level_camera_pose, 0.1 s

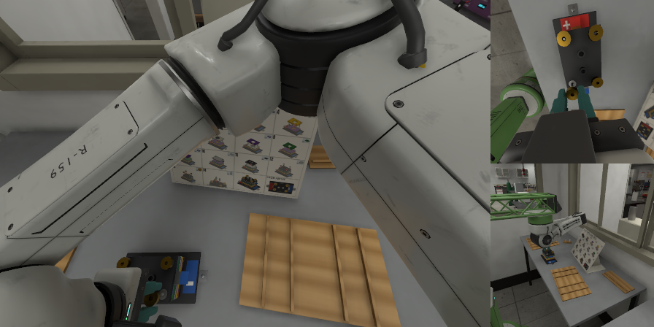R -174 386 -51, 0 100 0, -4 0 100, 24. Base. Camera 522, 0 85 52, 100 0 0
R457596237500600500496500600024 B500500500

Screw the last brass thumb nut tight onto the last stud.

R457598237500600500496500600000
